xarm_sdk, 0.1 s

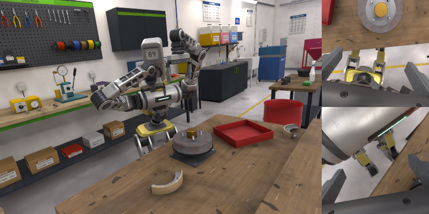R 169 -81 298, -43 28 -86, 40 91 9, 110. L 341 1 417, 0 0 -100, 0 -100 0, 110. Base. Camera 1226 -518 567, -88 39 -28, 43 90 -10
right.set_servo_cartesian([169.3, -81.1, 298.2, 173.8, -30.1, 159.2])
right.set_gripper_position(850)
left.set_servo_cartesian([341.3, 0.8, 416.5, -180.0, 0.0, 0.0])
left.set_gripper_position(850)
base.move(0.0, 0.0, 0.0)

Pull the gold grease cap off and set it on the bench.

right.set_servo_cartesian([193.2, -118.7, 270.3, 187.3, -16.0, 146.8])
left.set_servo_cartesian([341.3, 0.6, 416.4, -180.0, 0.0, 0.0])
base.move(-0.2, 0.0, 0.0)
